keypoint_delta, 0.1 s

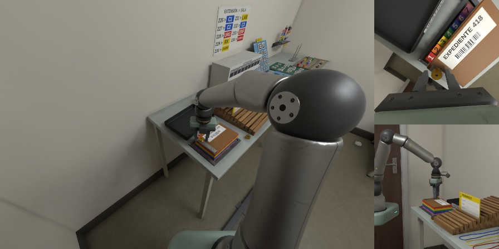R 69 509 464, 0 100 0, 100 0 -5, 42. Base. Head 0 42. Camera 588, 0 67 74, 100 0 0

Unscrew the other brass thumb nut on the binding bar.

R500500500508500528492500472 B500500500
